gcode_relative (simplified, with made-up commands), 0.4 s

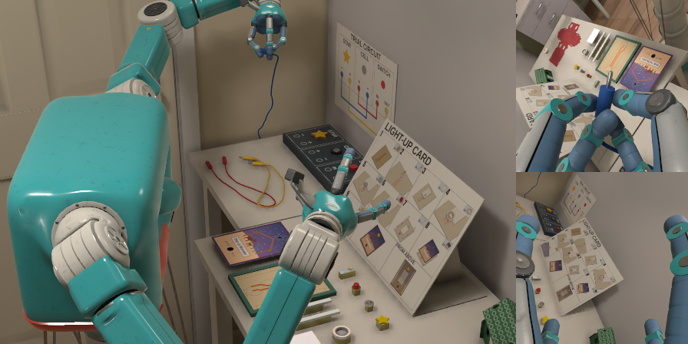R 438 -194 432, 32 94 -11, 94 -33 -12, 126, tips 0 -73 123, 72 0 123, 0 72 123, -72 0 123. L 343 507 400, -2 -82 -57, -100 1 1, 0, tips 0 20 123, 12 0 125, 0 8 108, -10 0 123. Base. Camera 290 -1390 1159, 1 87 -50, 100 -2 -2

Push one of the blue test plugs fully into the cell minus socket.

T2 G91 G1 X6.8 Y-17.3 Z21.7 A0.0 B0.0 C0.0 S4.2
